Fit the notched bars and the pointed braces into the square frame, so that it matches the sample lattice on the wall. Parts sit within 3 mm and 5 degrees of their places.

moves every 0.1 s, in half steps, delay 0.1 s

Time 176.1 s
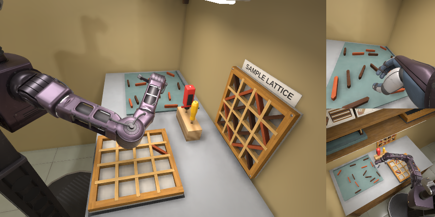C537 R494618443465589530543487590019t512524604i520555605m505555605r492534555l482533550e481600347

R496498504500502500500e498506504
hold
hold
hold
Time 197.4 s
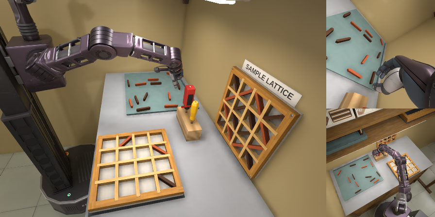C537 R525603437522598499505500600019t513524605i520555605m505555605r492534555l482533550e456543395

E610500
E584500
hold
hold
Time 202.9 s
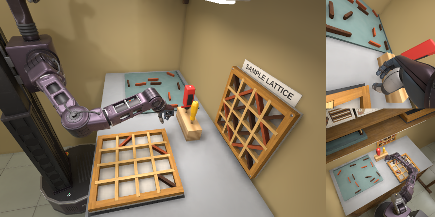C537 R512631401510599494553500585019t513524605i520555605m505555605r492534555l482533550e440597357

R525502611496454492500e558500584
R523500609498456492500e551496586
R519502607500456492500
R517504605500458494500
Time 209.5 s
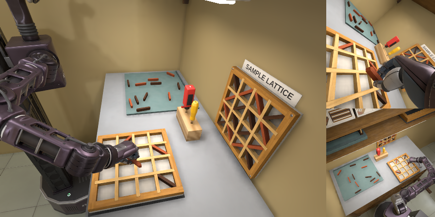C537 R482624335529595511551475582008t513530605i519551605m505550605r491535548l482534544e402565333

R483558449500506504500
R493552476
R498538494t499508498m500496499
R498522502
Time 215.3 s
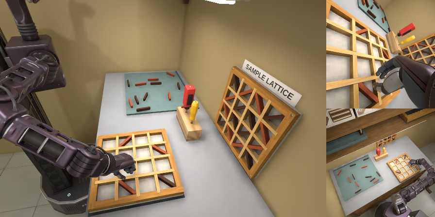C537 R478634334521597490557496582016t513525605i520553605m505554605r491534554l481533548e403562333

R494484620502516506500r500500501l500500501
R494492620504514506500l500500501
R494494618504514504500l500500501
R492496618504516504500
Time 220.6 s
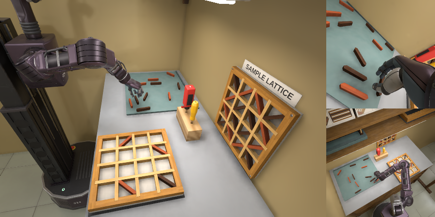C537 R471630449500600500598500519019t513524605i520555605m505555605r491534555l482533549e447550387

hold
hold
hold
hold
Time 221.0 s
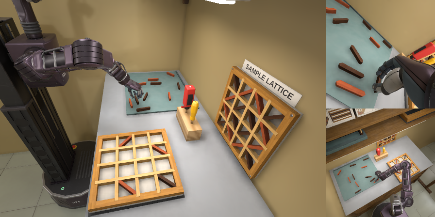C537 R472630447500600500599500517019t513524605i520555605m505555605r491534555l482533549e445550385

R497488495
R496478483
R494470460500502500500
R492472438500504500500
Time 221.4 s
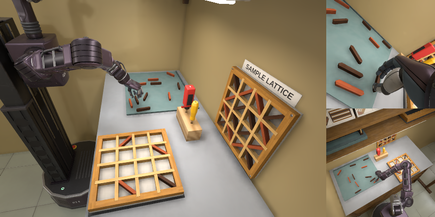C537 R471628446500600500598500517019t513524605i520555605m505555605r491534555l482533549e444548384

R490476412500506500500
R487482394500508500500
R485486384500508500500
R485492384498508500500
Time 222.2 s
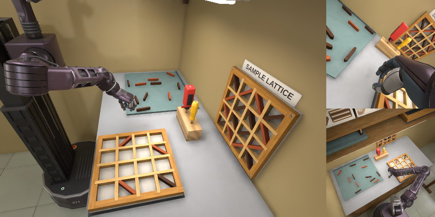C537 R467622406500600500600500508019t513524605i520555605m505555605r491534555l482533549e416555346

R487500384498508500500
R485502386498506500500e391668476
R485502386498506500500
R486502380498508500500
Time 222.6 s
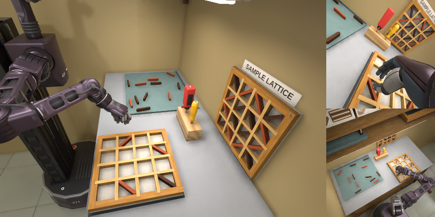C537 R465622383500600501600500504019t513524605i520555605m505555605r491534555l482533549e393585335

R487500377498510500500
R487502377496510501500
R486504380496508501500
R488506379498508500500e465518507
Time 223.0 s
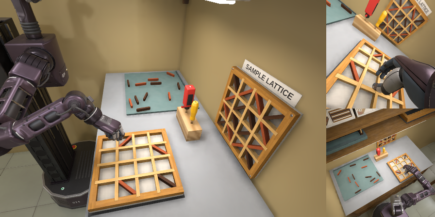C537 R462623359500600501600500499019t513524605i520555605m505555605r491534555l482533549e379601337

R487512384498508500500e474508504
R488518389498508500500e482504503
R491524409498508500500
R492528430
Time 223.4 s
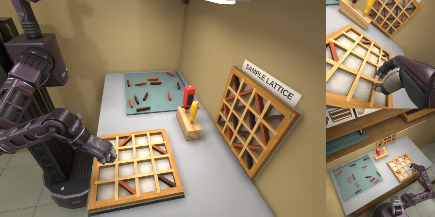C537 R459625336500600501600500494019t513524605i520555605m505555605r491534555l482533549e374605338

R495526458
R497520482
R502512508
R503504528498498500500
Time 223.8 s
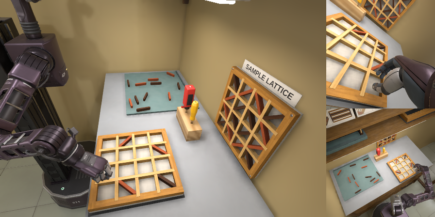C537 R458631326500600501600500492019t513524605i520555605m505555605r491534555l482533549e372606339

R505500552498496500500
R506498573498494500500
R508500595500492500500
R510500611500490500500
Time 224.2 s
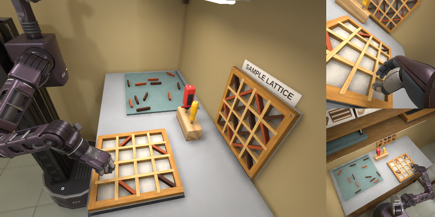C537 R459631335500600499600500494019t513524605i520555605m505555605r491534555l482533549e372607339

R510500621502488500500e519492495
R510498621502488500500
R511498623502488500500
R510498621500488500500
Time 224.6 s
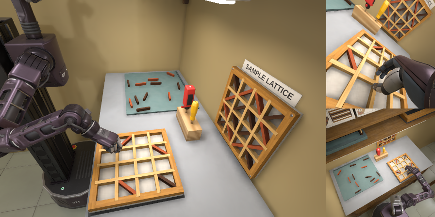C537 R461631357500600499600500501019t513524605i520555605m505555605r491534555l482533549e376606338

R513498623500488500500
R512498619502488500500
R508498597502492500500
R506500571502494500500e559424495
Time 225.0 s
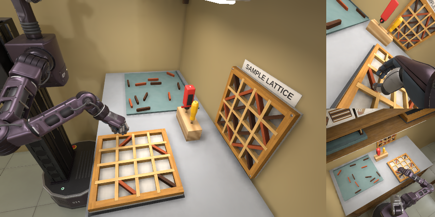C537 R463631381500600499600500509019t513524605i520555605m505555605r491534555l482533549e388597336

R505500552502496500500e546450501
R504500548502496500500e538502513
R506498556502494500500e537572530
R508500572500492500500e551590545
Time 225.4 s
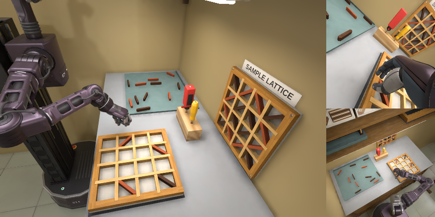C537 R464631393500600500599500512019t513524605i520555605m505555605r491534555l482533549e398589337

R508500589500492500500e570550546
R508498597500490500500e582494537
R508498595500490500500e588458537
R508500595500492500500e589452541
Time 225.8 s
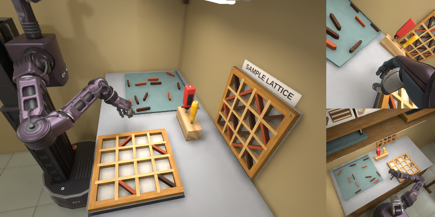C537 R465631409500600500598500518019t513524605i520555605m505555605r491534555l482533549e411599345

R510498603500492500500e594452554
R508500613500490500500e597454572
R509500617500488500500e592458584
R508502620500488500500e583464592
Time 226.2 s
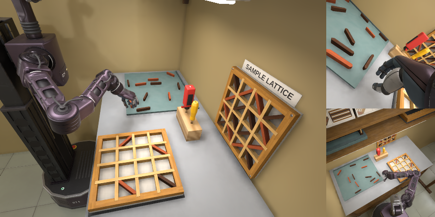C537 R467632429500600499597500524019t513524605i520555605m505555605r491534555l482533549e430591357

R507504616502488500500e568480596
R506508612502488500500e558476597
R506510596500490500500e545470588
R505512575500494500500e533466574
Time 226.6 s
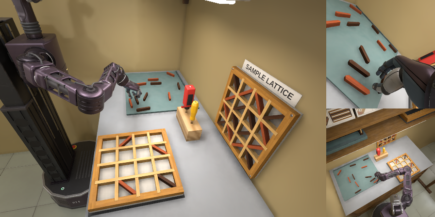C537 R469633451500600500595500532019t513524605i520555605m505555605r491534555l482533549e445585376

R502514549500496500500e520474546
R499514527e511484526
R499508511
hold
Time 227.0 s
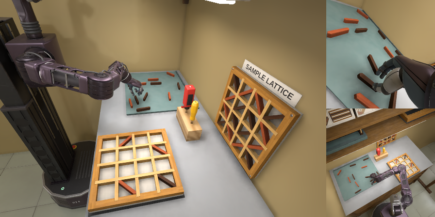C537 R470636462500600499594500535019t513524605i520555605m505555605r491534555l482533549e450580387

hold
hold
R498512500502500500500e500496500
R498524500e501496504
R500534500e501502504
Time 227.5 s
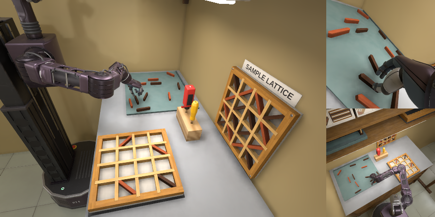C537 R470637463500600500594500535019t513524605i520555605m505555605r491534555l482533549e450579388

R500536500
R498534500500498500500
R496526501
R498520500
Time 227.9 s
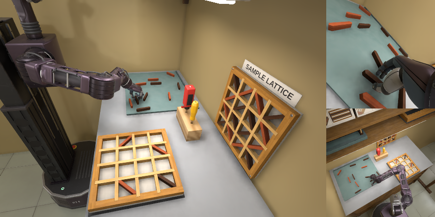C537 R470644463500600500594500535019t513524605i520555605m505555605r491534555l482533549e450581388

R499512502
R499506502
hold
R498500500
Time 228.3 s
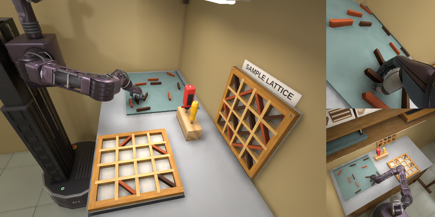C537 R470646463500600500593500536019t513524605i520555605m505555605r491534555l482533549e450583389

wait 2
Rt500505500i500495500m500495500l501499501
hold
Rt500506500i500495500m500495500
Rt500506500i500495500m500495500
Rt500504500i500495500m500495500
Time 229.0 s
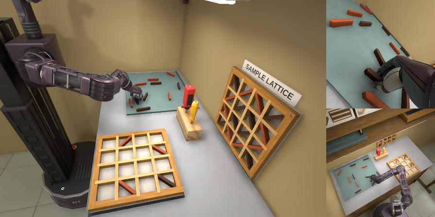C537 R470646463500600500593500536011t513527605i520551605m505550605r491533556l482532550e450583388

Rt500504498i500498499m500499499
Rt500509497i499497498m500498498r500500499l500501499
Rt501511496m500497498r500500497l500500498
Rt501510497
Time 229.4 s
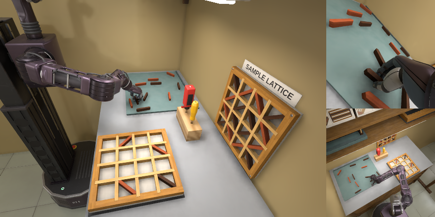C537 R470646463500600500593500536009t513527605i520549605m505549605r492533555l482533550e450583388

Ri500496499l501500498
Rr500500498l501500498
hold
R499492502r500500498l500500498
R499480502
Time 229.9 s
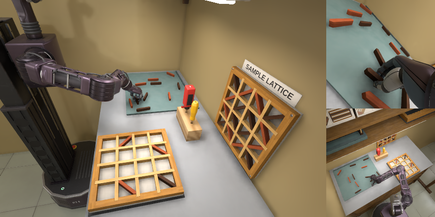C537 R470646463500600500593500535008t513529604i520549605m505549605r492533552l483533547e450583388

R498464499
R495448489500498500500t501508498r500501498l500501499
R490440468501494498500
R484444436503488495500e471460417
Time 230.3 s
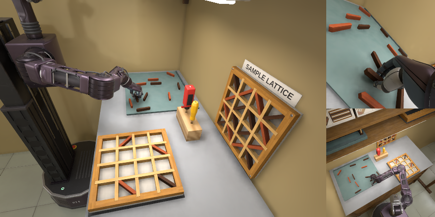C537 R470640462500600500593500536008t513529605i520549605m505549605r492533550l482533545e450580387

R477458411505482495500
R474470399505480495500r500501499l500501499
R473480393505478495500
R473488395505478495500
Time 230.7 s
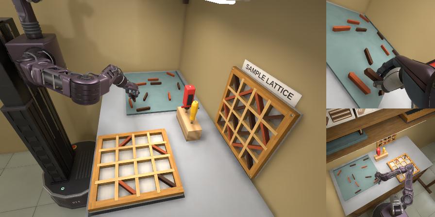C537 R467631446503600504589495545008t513529605i520549605m505549605r492534549l482534544e441574367

R473494393507478494500
R473496393507478494500
R473498393507478494500
R473500393505478497500
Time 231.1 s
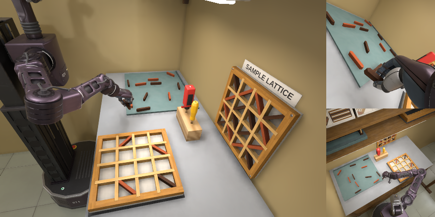C537 R462630425507599509581489558008t513529605i520549605m505549605r492535548l482535544e419575345

R475502393505478497500
R477502392507478496500
R477504392507478494500e383514476
R477506392507478494500e402518488
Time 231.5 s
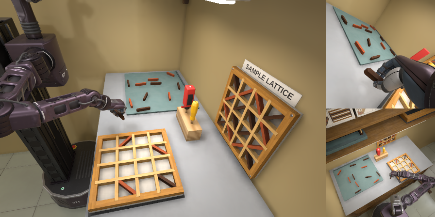C537 R456630404508599515571484569008t513529605i520549605m505549605r492535548l482535544e392577334

R476510397507478496500e420522496
R477514401507478496500e438520499
R479518417505480497500e459522502
R483526434504484499500
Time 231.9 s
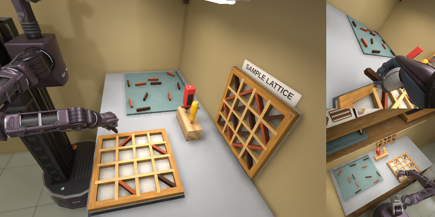C537 R452632383509597521560478577008t513529605i520549605m505549605r492535548l482535544e375581332

R492530459502490500500
R497528482
R499520496
hold
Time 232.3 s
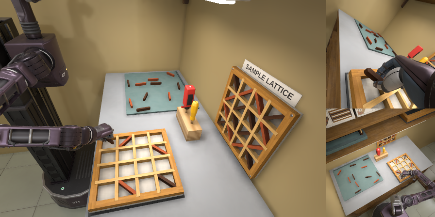C537 R450637373509597524554475580008t513529605i520549605m505549605r492535548l482535544e373584332

hold
hold
hold
hold
R503500505
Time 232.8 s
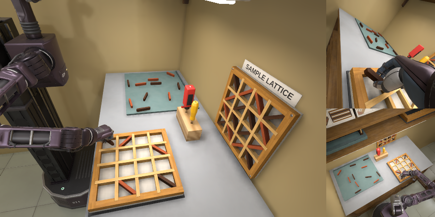C537 R449638373508597524554476580008t513529605i520549605m505549605r492535548l482535544e373584332

hold
hold
hold
Rt502508498m499495498r500501500
R500504502502500500500
